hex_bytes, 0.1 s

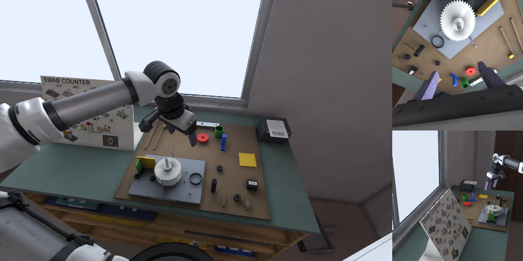R -45 393 389, 14 97 18, -79 0 61, 84. Base. Head -20 43. Camera 596, 0 69 73, 100 0 0

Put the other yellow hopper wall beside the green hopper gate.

74F76181381889F8AB3D2800800800800800
